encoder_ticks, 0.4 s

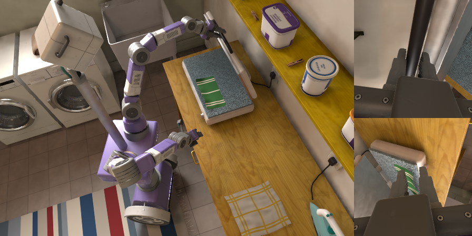R joints 25 25 54 127 129 -18 -56, 419 32 232, 36 55 -76, -75 -32 -58, 22. L joints 18 11 -16 69 2 36 -110, 526 562 462, 75 32 -58, -53 -22 -82, 24. Torso joints 203. Camera 555 -666 1529, -17 52 -84, 98 12 -13
2333,2331,2664,3490,3514,1841,1415,22,2254,2171,1870,2832,2072,2459,800,24,203

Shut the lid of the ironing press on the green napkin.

2331,2332,2663,3489,3513,1841,1416,22,2254,2171,1871,2833,2074,2458,799,13,203
